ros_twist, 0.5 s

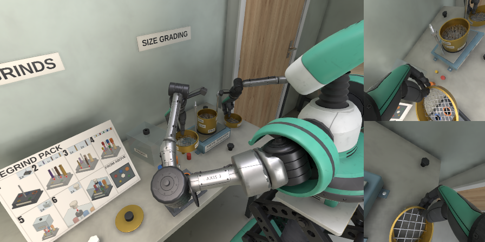R 580 -225 34, -28 9 -96, 92 -27 -29, 1, tips 15 39 124, 24 54 126, 6 56 125, -10 40 66, -21 39 59. L 473 223 198, -28 9 -96, -91 29 29, 0, tips 15 -38 124, 25 -51 125, 6 -53 125, -10 -43 56, -22 -42 51. Base. Camera -70 622 712, 66 -49 -56, -63 -78 -5

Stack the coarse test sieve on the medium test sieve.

right_twist: {linear: {x: -0.108, y: 0.000, z: 0.127}, angular: {x: 0.00, y: 0.01, z: 0.44}}
right_gripper: {position: 0.000}
right_thumb: {thumb_x: 0.002, thumb_y: 0.014, thumb_z: -0.006}
right_index: {index_x: -0.002, index_y: -0.010, index_z: -0.003}
right_middle: {middle_x: -0.002, middle_y: -0.009, middle_z: -0.003}
right_ring: {ring_x: 0.000, ring_y: -0.002, ring_z: -0.008}
right_little: {little_x: -0.001, little_y: -0.001, little_z: -0.006}
left_twist: {linear: {x: 0.000, y: 0.000, z: 0.000}, angular: {x: 0.00, y: 0.00, z: 0.00}}
left_gripper: {position: 0.000}
left_thumb: {thumb_x: 0.000, thumb_y: 0.000, thumb_z: 0.000}
left_index: {index_x: 0.000, index_y: 0.000, index_z: 0.000}
left_middle: {middle_x: 0.000, middle_y: 0.000, middle_z: 0.000}
left_ring: {ring_x: 0.000, ring_y: 0.000, ring_z: 0.000}
left_little: {little_x: 0.000, little_y: 0.000, little_z: 0.000}
cmd_vel: {linear: {x: 0.000, y: 0.000}, angular: {z: 0.000}}
